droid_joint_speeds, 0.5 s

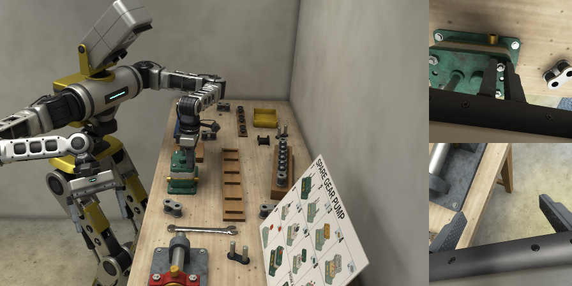R joints 105 90 -101 129 -121 79 69, 415 -409 133, 52 -27 -81, -46 -89 0, 110. L joints 87 15 -81 94 -92 99 102, 416 3 104, 0 0 -100, 40 -92 0, 12. Torso joints 350. Base. Camera 1094 -1014 826, -44 77 -47, 86 51 2

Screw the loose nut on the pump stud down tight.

[0.00, 0.00, 0.00, 0.00, 0.00, 0.00, 0.00, 0.00, 0.02, 0.01, -0.02, 0.02, 0.01, -0.03, -2.05, 1.00, 0.000, 0.000, 0.000, 0.000]
